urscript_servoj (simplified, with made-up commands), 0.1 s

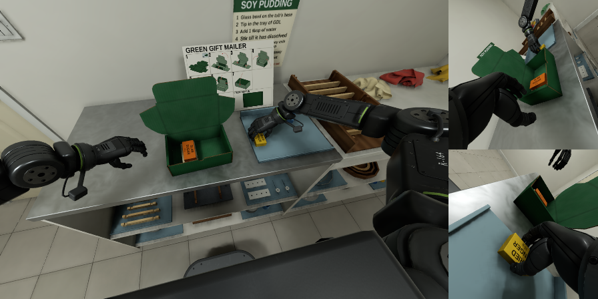R joints 81 57 -100 83 124 -51 -83, 542 -255 30, 17 0 -98, 2 100 0, 40, tips 12 12 105, 17 64 106, 4 64 105, -11 64 102, -23 60 92. L joints 86 79 -96 130 80 -30 -10, 446 187 138, 29 -13 -95, -47 84 -27, 40, tips 13 -13 104, 18 -65 105, 3 -65 105, -10 -66 102, -23 -67 92. Torso joints 710. Base. Head -12 52. Camera 126 -15 534, 60 -13 -79, -21 -98 0
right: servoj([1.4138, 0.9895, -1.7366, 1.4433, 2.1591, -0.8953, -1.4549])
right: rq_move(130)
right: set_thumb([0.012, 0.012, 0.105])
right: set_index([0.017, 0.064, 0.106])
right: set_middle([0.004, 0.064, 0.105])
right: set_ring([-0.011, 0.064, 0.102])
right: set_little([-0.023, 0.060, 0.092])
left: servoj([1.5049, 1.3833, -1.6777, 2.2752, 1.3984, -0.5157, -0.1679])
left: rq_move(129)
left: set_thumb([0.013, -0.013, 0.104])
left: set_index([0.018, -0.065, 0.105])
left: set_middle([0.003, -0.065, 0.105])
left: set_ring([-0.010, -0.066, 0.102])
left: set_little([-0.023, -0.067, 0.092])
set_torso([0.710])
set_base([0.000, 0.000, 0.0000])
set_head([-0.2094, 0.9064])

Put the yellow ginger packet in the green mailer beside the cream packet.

right: servoj([1.4660, 1.0116, -1.7332, 1.4867, 2.1454, -0.9283, -1.3994])
right: rq_move(177)
right: set_thumb([0.014, 0.031, 0.101])
right: set_index([0.017, 0.055, 0.104])
right: set_middle([0.004, 0.058, 0.104])
right: set_ring([-0.010, 0.061, 0.101])
left: servoj([1.5057, 1.3845, -1.6772, 2.2765, 1.3989, -0.5165, -0.1678])
left: rq_move(128)
left: set_index([0.018, -0.066, 0.105])
left: set_middle([0.003, -0.066, 0.105])
set_base([0.000, 0.000, 0.0001])
